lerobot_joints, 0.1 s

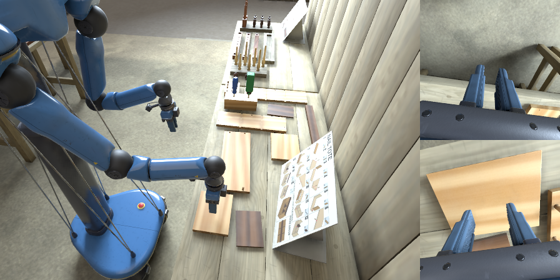R joints -11 27 65 0 -93 11, 588 -120 68, 0 0 -100, 0 100 0, 50. L joints 6 -19 130 0 -103 -6, 331 241 120, 12 2 -99, 0 100 2, 20. Torso joints 717. Base. Camera 676 -706 993, -12 71 -69, 99 17 -1
{"right_j1.pos": -10.8, "right_j2.pos": 27.2, "right_j3.pos": 65.2, "right_j4.pos": -0.2, "right_j5.pos": -92.6, "right_j6.pos": 10.8, "right_grip.pos": 53, "left_j1.pos": 5.7, "left_j2.pos": -19.4, "left_j3.pos": 129.7, "left_j4.pos": -0.3, "left_j5.pos": -103.3, "left_j6.pos": -6.0, "left_grip.pos": 22, "t1.pos": 716.5, "forward.pos": 0.0, "left.pos": 0.0, "turn_left.pos": 0.0}

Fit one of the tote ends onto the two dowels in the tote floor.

{"right_j1.pos": -10.8, "right_j2.pos": 27.1, "right_j3.pos": 65.4, "right_j4.pos": -0.2, "right_j5.pos": -92.5, "right_j6.pos": 10.8, "right_grip.pos": 53, "left_j1.pos": 5.7, "left_j2.pos": -19.4, "left_j3.pos": 129.7, "left_j4.pos": -0.3, "left_j5.pos": -103.3, "left_j6.pos": -6.0, "left_grip.pos": 22, "t1.pos": 716.5, "forward.pos": -0.1, "left.pos": 0.0, "turn_left.pos": 0.0}
